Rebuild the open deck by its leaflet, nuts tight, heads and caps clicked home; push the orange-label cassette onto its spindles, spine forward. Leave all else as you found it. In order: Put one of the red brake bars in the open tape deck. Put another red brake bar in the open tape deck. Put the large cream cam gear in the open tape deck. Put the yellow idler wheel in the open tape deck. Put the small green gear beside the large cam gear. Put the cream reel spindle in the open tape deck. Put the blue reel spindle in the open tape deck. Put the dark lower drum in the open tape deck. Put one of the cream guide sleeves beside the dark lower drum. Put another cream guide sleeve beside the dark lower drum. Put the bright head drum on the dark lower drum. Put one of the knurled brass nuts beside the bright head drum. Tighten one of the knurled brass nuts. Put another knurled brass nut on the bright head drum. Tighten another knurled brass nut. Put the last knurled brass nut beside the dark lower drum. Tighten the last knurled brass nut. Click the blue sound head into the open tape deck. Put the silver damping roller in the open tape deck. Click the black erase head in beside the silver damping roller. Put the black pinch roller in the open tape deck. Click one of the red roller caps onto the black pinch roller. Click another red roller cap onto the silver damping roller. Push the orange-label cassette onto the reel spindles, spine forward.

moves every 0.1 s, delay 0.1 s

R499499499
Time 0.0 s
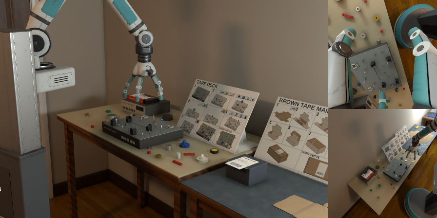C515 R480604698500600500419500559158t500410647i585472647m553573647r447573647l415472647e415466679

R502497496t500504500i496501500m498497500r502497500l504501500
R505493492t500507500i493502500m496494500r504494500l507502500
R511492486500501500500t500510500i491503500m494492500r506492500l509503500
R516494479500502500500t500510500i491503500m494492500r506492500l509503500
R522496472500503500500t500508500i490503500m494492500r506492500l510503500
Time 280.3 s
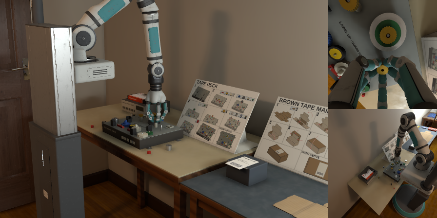C515 R491646745500600500573500432020t500483647i516495647m511515646r490515646l483495646e472484737

R499501499500555500500i487507492m491490493l514503492
R499501498500553500500
R499500498500552500500
R499500499500552500500
R499501499500551500500
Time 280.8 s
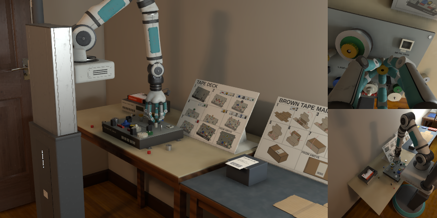C515 R491646745500600500484500401020t500483647i516495647m511515646r489515646l483494646e472484738

R499501499500551500500
R499500499500549500500
R498500499500532500500
R498501499500512500500
Rm492489493l513505492
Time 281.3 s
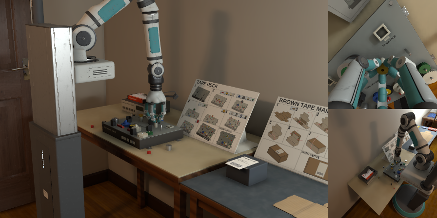C515 R491646745500600500415500448020t500483647i517495647m511515646r489515646l483494646e472484737

hold
R499499499500500500500
hold
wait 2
R499500499500498500500t500508496i488505493m493490494r507490494l513503493
R498501499500497500500t500504498i495502497m497496497r503495497l506502497
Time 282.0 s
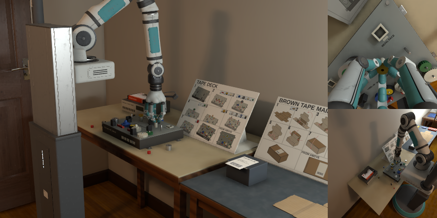C515 R491646745500600500414500450020t500483647i516495647m511515646r489515646l483495646e472484737

R498501499500495500500t500499500i501500500m500501500r500501500l500501500
R498501499500489500500l499500500
R499500499500473500500m501501500r500501500l499500500
R499500499500457501500t500500499i501500500r500501500
R499500499500450500500t500499500i501499500m502501500r499502500l498500500
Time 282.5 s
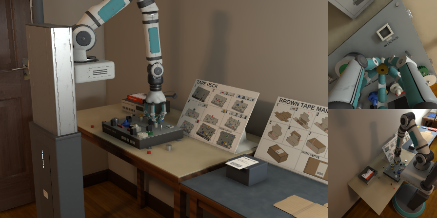C515 R491647745501600500427500431023t500481647i518495647m511516646r488516646l481494647e472484738

R499500500500449500500t500497499i503498499m502502500r498503500l496499499
R499499500500449500500t500497499m501501500r499502500
R500499499500449500500l499500500
R500499499500449500500t500499500i501499500
R500499499500449500500m500501500
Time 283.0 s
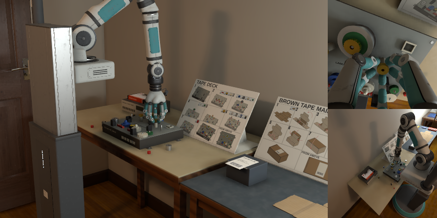C515 R491647745500600500515500401028t500478646i521494646m513518646r487518646l478493646e472484738

R500499499500449500500
R500499499500449500500l500499500
R499499500500449500500
R499499500500449500500
R500500499500449500500r499500500
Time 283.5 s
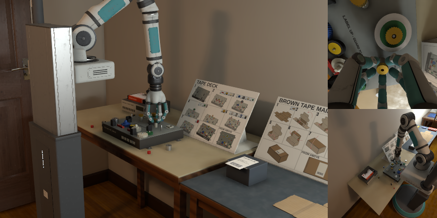C515 R491647745500600500591500458029t500477646i522493646m513518646r487518646l479493646e472484738

R500500499500450500500
R499499499500450501500
R499499499500449501500
R500499499500449500500
R500499499500449500500
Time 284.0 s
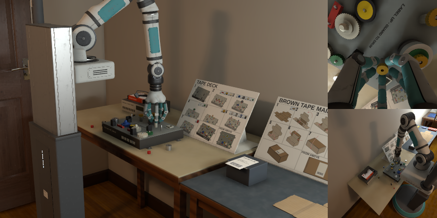C515 R491647745500600500586500551029t500477646i522493646m513518646r486518646l479493646e472484738

R499499500500449500500
R499499500500449500500
R499499499500449500500
R500500499500449500500
R500500499500449500500
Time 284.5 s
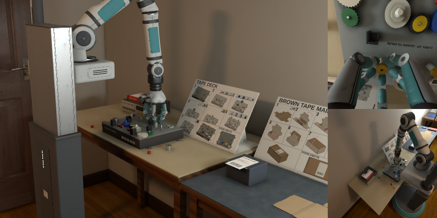C515 R491646745500600500506500600029t500477646i522493646m513518646r486518646l479493646e472484738

R500499499500449500500
R499499499500449500500
R499499499500449500500
R499499499500449500500
R500499499500449500500
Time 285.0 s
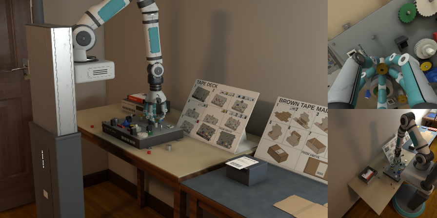C515 R491646745500600499421500561029t500477646i522493646m513518646r486518646l479493646e472484738

R500499500500450500500
R499500500501455500500
R499500499501473500500
R499499498500491500500
R500499499
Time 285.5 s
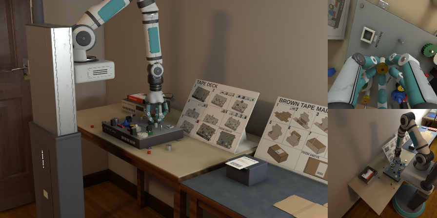C515 R491647745500600500401500485029t500477646i522493646m513518646r486518646l479493646e472484738

hold
R499499500500501500500t500501500i499500500m499499500r501499500l501501500
R499499499500505500500t500504500i496501500m498497500r503497500l504502500
R499499499500514500500
R500500499500530500500t500504500i496501500m498497500r503496500l504501500
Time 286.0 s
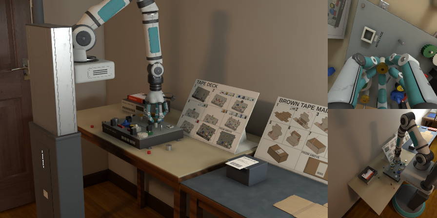C515 R491646745500600500401500486027t500479646i521493646m513518646r487517646l480493646e472484738

R500500499500545500500t500499500i496501500m498497500r503496500l504501500
R499500499500551500500t500499500i501500500m497496500r501498500l500499500
R499499499500552500500t500503499i497502498m498498499r502497498l504501498
R500500499500552500500t500507497i492504495m495494495r505493495l509502495
R500500499500552500500t500511495i487505493m492491492r508489492l514504492
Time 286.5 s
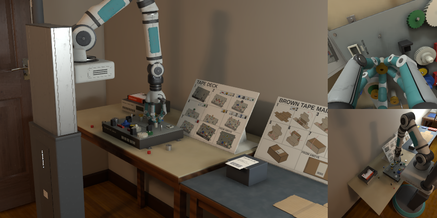C515 R491646745500600500421500562022t500480647i518494647m511514647r490515647l481494647e472484738

R499499499500552500500i487504493m492490492r507488492l514504492
R499499499500552500500i488503494m492491494
R499499499500552500500
R499499499500552500500
R499499499500552500500l513504493
